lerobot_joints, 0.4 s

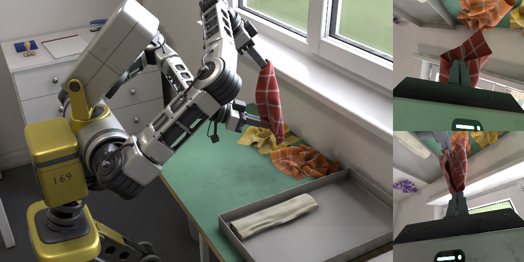R joints 129 9 -91 72 -94 102 -101, 523 -53 382, 57 -23 -79, 37 93 0, 2. L joints 108 16 -111 110 24 -59 102, 531 -69 189, 85 -40 -34, 43 90 0, 2. Torso joints 297. Base. Camera -143 -1078 875, 35 79 -50, 90 -43 -5
{"right_j1.pos": 128.6, "right_j2.pos": 9.3, "right_j3.pos": -90.9, "right_j4.pos": 71.5, "right_j5.pos": -93.7, "right_j6.pos": 102.0, "right_j7.pos": -100.8, "right_grip.pos": 2, "left_j1.pos": 108.5, "left_j2.pos": 15.9, "left_j3.pos": -110.7, "left_j4.pos": 110.1, "left_j5.pos": 24.1, "left_j6.pos": -59.2, "left_j7.pos": 102.2, "left_grip.pos": 2, "t1.pos": 296.7, "forward.pos": 0.0, "left.pos": 0.0, "turn_left.pos": 0.0}

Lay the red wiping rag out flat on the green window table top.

{"right_j1.pos": 128.8, "right_j2.pos": 10.9, "right_j3.pos": -90.5, "right_j4.pos": 73.0, "right_j5.pos": -93.2, "right_j6.pos": 102.4, "right_j7.pos": -101.0, "right_grip.pos": 0, "left_j1.pos": 111.6, "left_j2.pos": 24.4, "left_j3.pos": -111.5, "left_j4.pos": 116.1, "left_j5.pos": 25.5, "left_j6.pos": -53.8, "left_j7.pos": 100.3, "left_grip.pos": 0, "t1.pos": 296.2, "forward.pos": 0.0, "left.pos": 0.0, "turn_left.pos": 0.0}
